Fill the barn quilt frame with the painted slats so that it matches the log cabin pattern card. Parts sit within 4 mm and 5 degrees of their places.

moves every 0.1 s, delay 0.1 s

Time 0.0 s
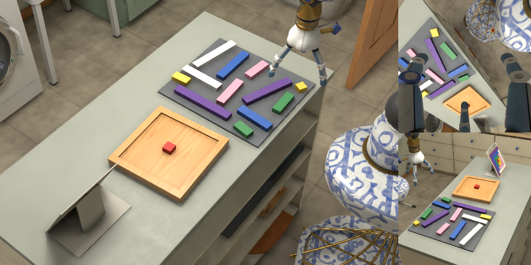C548 R566768551500600501474500403142t500418647i571541647m429541647e636681517

hold
B502502495
B506506483
B512511467
B518516452
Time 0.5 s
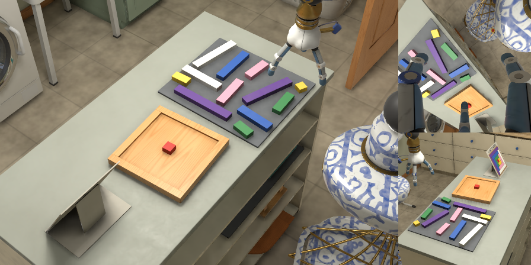C548 R566768552500600501471500404142t500418647i571541647m429541647e635681516

B523520440
B527522433
B528523429
B527522430
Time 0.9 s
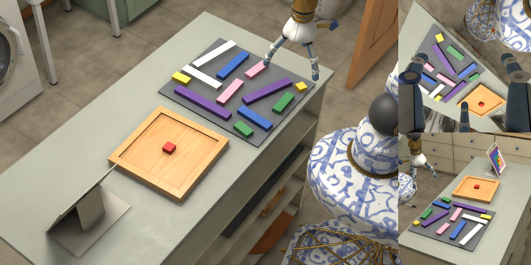C548 R564768559500600501455500411142t500418647i571541647m429541647e627681512

B525521436
B521518446
B515513460
B509508477
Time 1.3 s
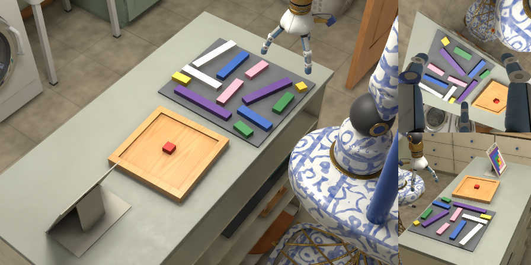C548 R564768567500600501440500420142t500418647i571541647m429541647e617681510

hold
hold
hold
hold
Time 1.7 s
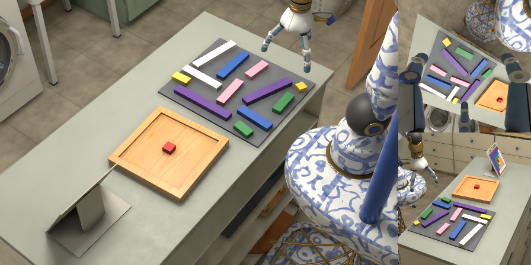C548 R564768569500600501438500422142t500418647i571541647m429541647e615681510

hold
hold
hold
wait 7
R502504502500504500500t500505500i496498500m504498500
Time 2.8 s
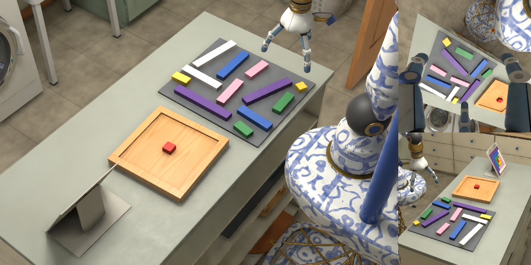C548 R564768568500600501438500422142t500418647i571541647m429541647e615681510

R503509504500509500500t500510500i491495500m509495500
R504512505500515500500t500511500i490494500m510494500
R505512505500520500500t500510500i491495500m509495500
R506512506500523500500t500507500i491495500m509495500
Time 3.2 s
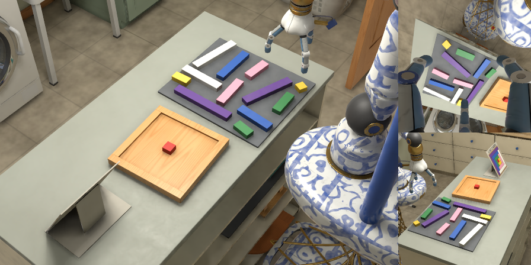C548 R565772570500600500429500430128t500428647i562536647m438536647e612680509

R506513506500523500500t500505500i491495500m509495500
R505513505500523500500t500505500i491495500m509495500
R505513505500523500500t500506500i491495500m509495500
R505513505500523500500t500507500i491494500m509494500
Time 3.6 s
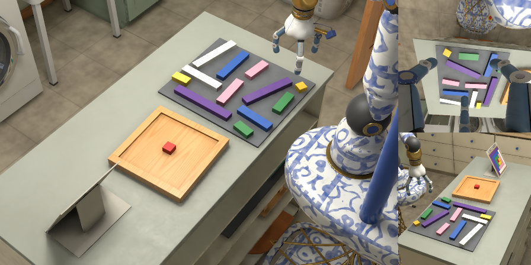C548 R568777572500600500410500457106t500436647i552530647m448530647e606680509

R504513506500523500500t500508500i491494500m509494500
R505513506500523500500t500508499i490494497m510494497
R505512506501523500500t500508499i490494493m510494493
R505512506501523500500t500508500i489494489m511494489
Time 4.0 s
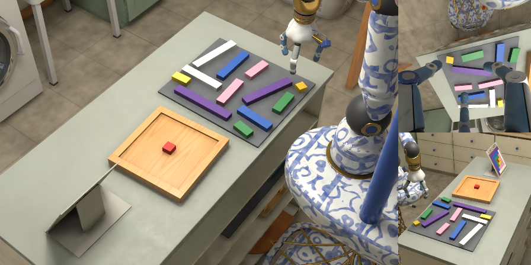C548 R570783574500600500401500489082t500446647i540523646m460523646e599680509

R505513505500522500500t500510499i490494489m510494489
R505513505500522500500t500512493i496498494m504498494
R505513505500523500500t500512489i497498496m503498496
R505513506500523500500t500512488e477505503
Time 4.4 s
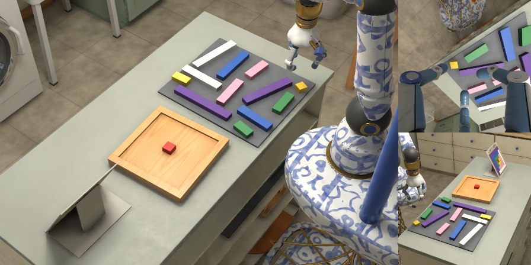C548 R572788576500600500402500522054t500458644i528516634m472516634e592681510

R505513506500523500500t500508497i497499498m503499498e476506503
R505513505500523500500i490495495m510494495e478506504
R506513505500523500500t500496502i499500500m501500500
R505513506500523500500t500500497i501500501m499500501
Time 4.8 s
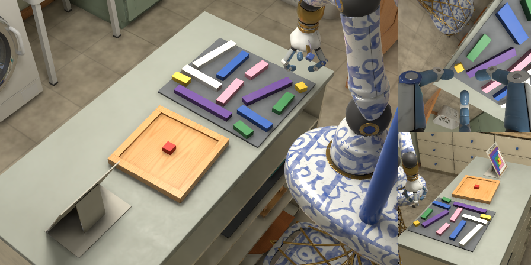C548 R574794578500600500415500553041t500470636i524514631m476514631e582683512

R505514506500523500500t500504496i497498499m503498499
R505515505500523500500t500502497i503501501m497502501
R505515505500522500500m497502501
R505516505500517500500
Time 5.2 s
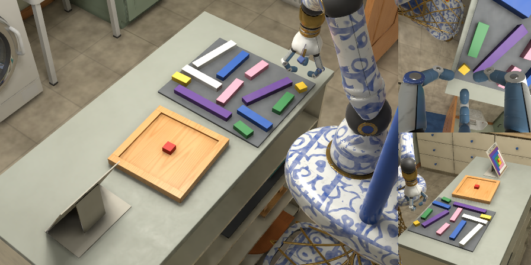C548 R577800581500600500438500578037t500471633i522512631m478512631e574687516

R505517505501512500500
R504517505501506500500
R503515504500502500500
R502512503
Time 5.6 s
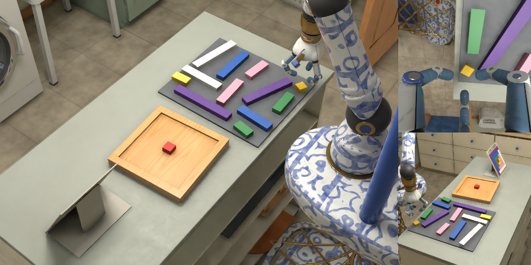C548 R579807583500600500454500589044t500470633i526514632m474515632e568690522

R502509502
R501505500
hold
hold
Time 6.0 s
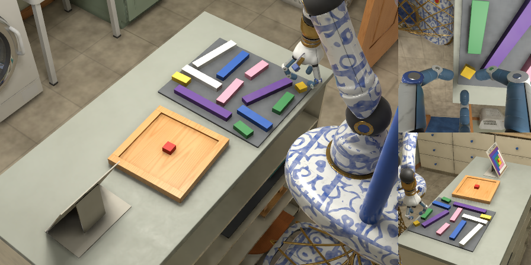C548 R580811583500600500454500589044t500470633i526515632m474515632e567692525

hold
R501507501501501500500
R502514501
R502520501501502500500
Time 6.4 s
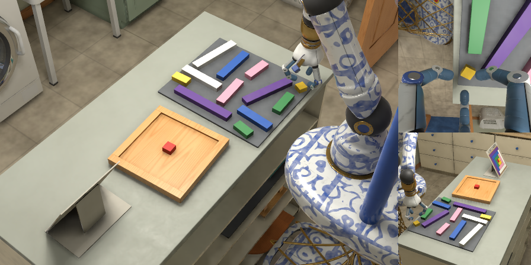C548 R580813584500600500455500589044t500470633i526515632m474515632e566693526

R503521501
R502518501501501500500e492509511
R501513501e494506507
R500506500501500500500e497503504
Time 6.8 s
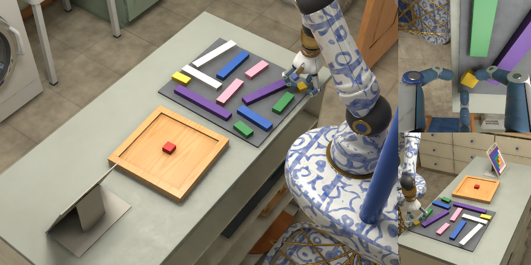C548 R581821584500600501456499590044t500470633i526515632m474515632e564696531

Re500500501
R500500500
hold
Rt500504500i498499500m502499500
Rt500507500i496498500m504498500
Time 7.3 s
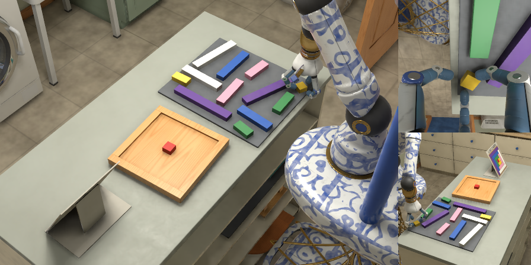C548 R581822584500600502456498590044t500470633i526515632m474515632e563697532

Ri496498500
Rt500504500i496498500m504498500
Rt500499499i498499499m501499499
Rt500501498i496498498m504498498
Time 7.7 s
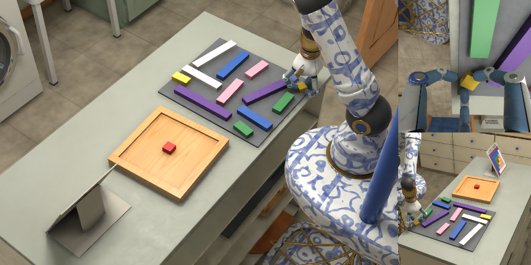C548 R581822584500600502456498590033t500477633i522512632m478513632e563697532

Rt500499500i499500500m501500500
Rt500501500i497499499m503498499
Rt500502499i496498498m504498498
Ri495498498m505498498
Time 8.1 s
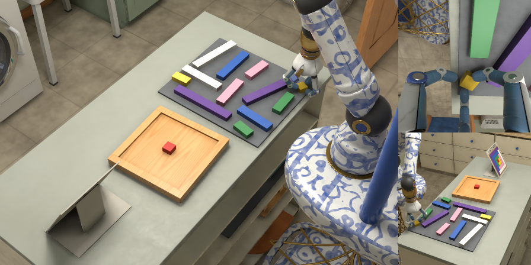C548 R581822584500600502456498590032t500477632i521512632m479511632e563697532

Ri495498498
Rt500501500
hold
hold
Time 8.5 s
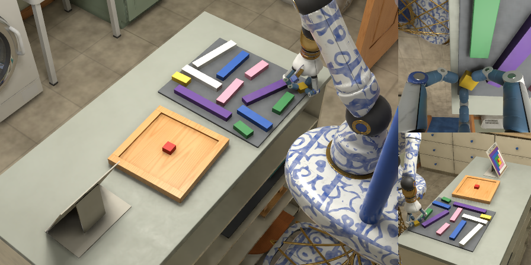C548 R581822584500600502456498590030t500479631i521510632m479511632e563697532

R498489499
R494479498
R483473493500502500500
R469474488499505500500t500498502i498502501m502501501
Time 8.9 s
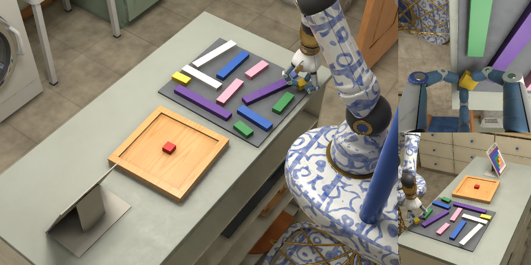C548 R579816583500600502456498590030t500479631i521510632m479511632e564695529

R454482482499510500500
R445490477499515500500e481504465
R440496473499517500500e477509465
R440497471499517500500i498500499m503500499e479510465
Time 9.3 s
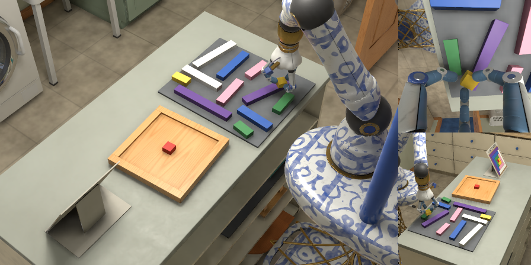C548 R559810577501600502472499596032t500477633i521512633m479512633e560693515

R441497469499517501500i497500499e482511467
R442497468499517501500e483512467
R443497466499517501500i497499499m503499499e485513468
R444497465499517501500e486514469
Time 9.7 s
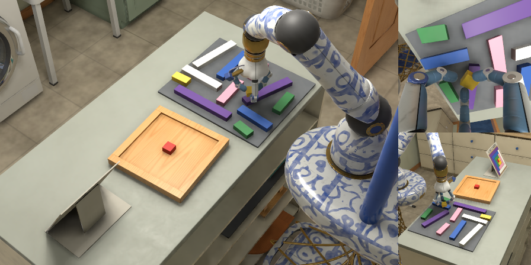C548 R534808565501600501496499600032t500477633i521512634m479512634e551698501

R446497463499517501500i497499498m504499498e488515469
R446497462499518501500i496499498e489517470
R447497460499518501500e490518472
R449497458499517501500e491518473
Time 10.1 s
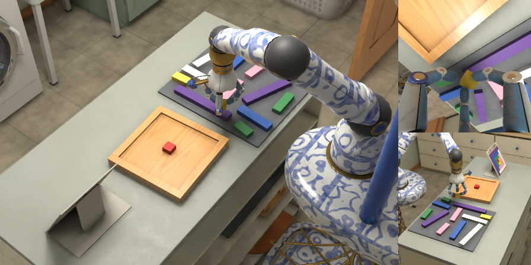C548 R510807550500600500522500598031t500477633i521512633m479512633e545705487

R451497456499517501500e492518475
R452497455499517501500i495499498m505499498e492520477
R453497454499517501500
R455498454499516501500i495499497m505499497
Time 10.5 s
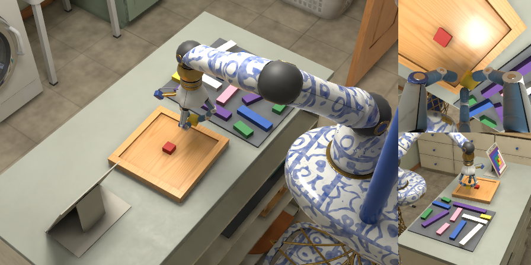C548 R489806532500600500545500589031t500477633i521512633m479512633e541713476

R459501456499511501500
R465504461i494499497
R475509471i494499497e492517493
R484512482m506500497e493515495
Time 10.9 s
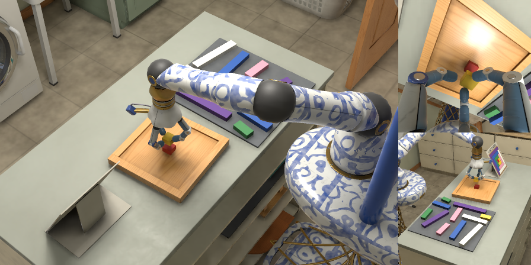C548 R472806515499600499556501583031t500477633i521511633m479511633e537721471

R492509492
R497503498
R500500500i493499497
Rm507499497
hold
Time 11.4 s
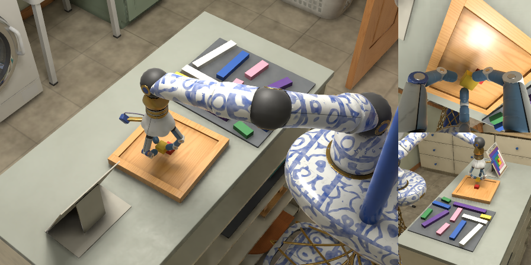C548 R469810512499600499556502583031t500477633i521511633m479511633e536725469

hold
R500499501i492499497
R500499502m508500497
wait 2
Ri492499496
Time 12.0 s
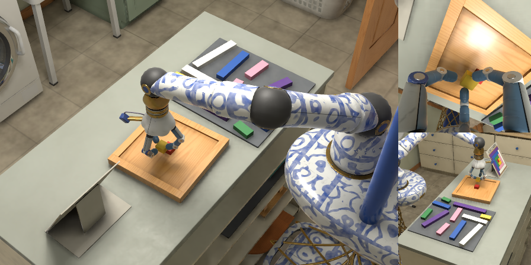C548 R469809513498600499556502583031t500477633i521511633m479512633e536725469

Ri491499496m509499496
R499503499499501500500
R498509498498502500500
R499514498
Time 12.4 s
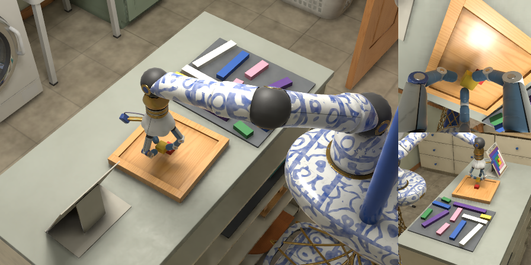C548 R468810512498600498556502583031t500477633i521511633m479512633e535725470

R500516499m509498496
R501515501i490499495
R501513502m510498496
R501508501m510498495
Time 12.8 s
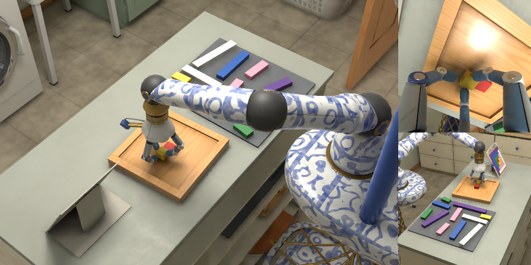C548 R468817512498600497557503582031t500477633i521511633m479512633e534728470

hold
R500500500
Ri489499495
Rm511498495
Rt500496500i493501495m507501495
Rt500492500i497503496m503503496
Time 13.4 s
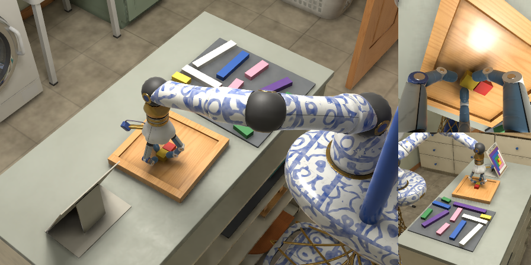C548 R468818512498600497557503582031t500477633i521511633m479512633e533728470

Ri498504496m502504496
Ri499504497m501503497
Ri500503498m500502498
Ri501502499m499502499
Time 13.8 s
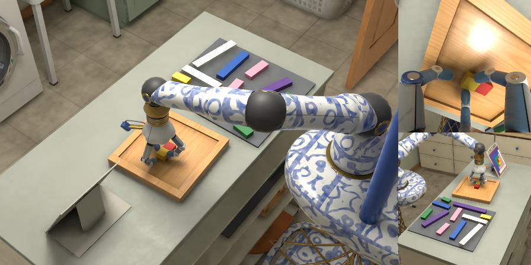C548 R468818512498600497557503582039t500469633i521515630m478515630e533728470

Ri502501500m498501500
Ri503500502m497500502
Ri504499503m496499503
Ri504499503
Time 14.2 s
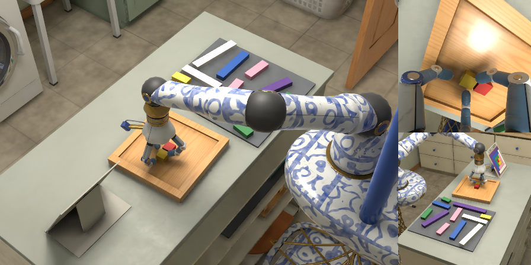C548 R468818512498600497557503582043t500469633i523517630m477516630e533728470

hold
R500498501501500499500
R501491501505499497500
R502487503510499495500m499500500
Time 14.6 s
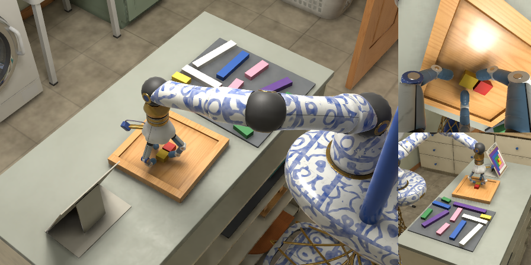C548 R468818513499600498557503582046t500469633i527516633m474515632e533729470

R505490506513498493500
R506497508512498492500
R504504506507499495500
R502508502
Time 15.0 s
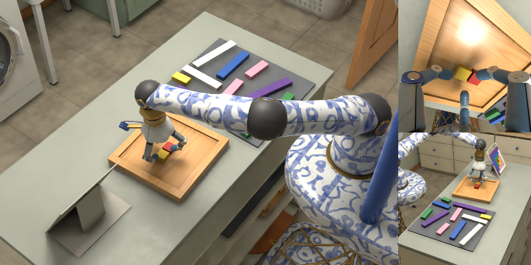C548 R470814515508599513554485583046t500469633i527516633m473515632e534732466

R500508500501500500500
R500505500
R501502501
R502500502
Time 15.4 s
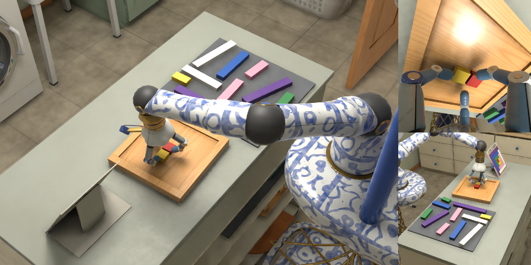C548 R471817516510598515554482582046t500469633i527516633m473515632e533734466

R501500503
R501500503e499502499
R502500503e500502498
R502500502
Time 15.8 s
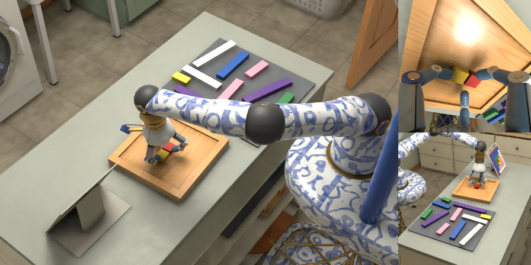C548 R471817517510598515554482582046t500469633i527516633m473515632e533734466

hold
hold
R499499498
R498498497
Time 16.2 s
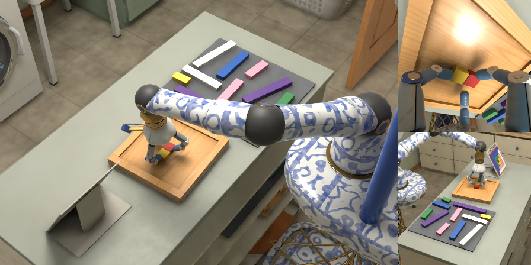C548 R472817517510598515554482582046t500469633i527516633m473515632e533734465

R499493497
R500490499
R500492500
hold
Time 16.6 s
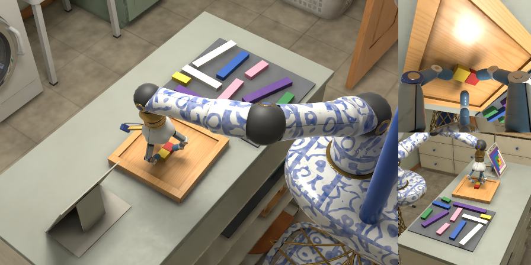C548 R471815516510598515554482582046t500469633i527516633m473515632e533733465

hold
hold
R501491509499494499500t500499500m499501500
R502483519498487499500i501500500
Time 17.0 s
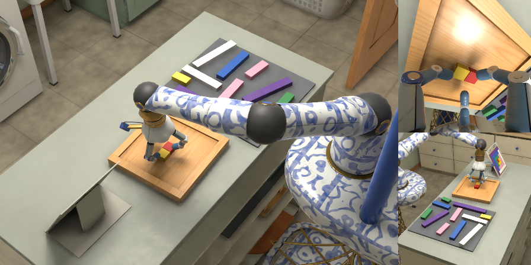C548 R471814516510598515553482583046t500469633i527516633m473515632e533733465

R502484529496473497500
R503491535495460495500
R503496538494454495500e495486529
R504498538494453496500e495488530
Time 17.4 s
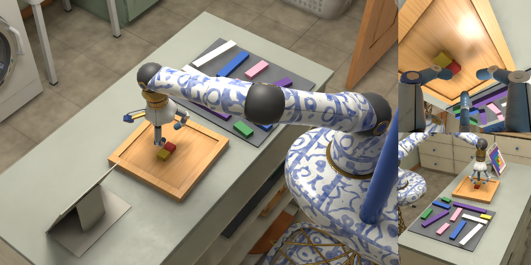C548 R473809529509599513512486598048t500468633i528515633m472516632e533726474

R504500538495452496500e496489532
R503501538495452496500e497490534
R503500538495452496500e497492535
R503500538495452497500e498493536
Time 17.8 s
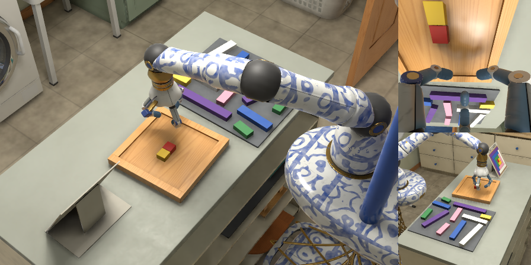C548 R475809545506599510446495584048t500468633i528515633m472516632e532722487

R503500538495451498500e500494536
R503501538496451498500
R503501538496452498500
R503500539496452498500
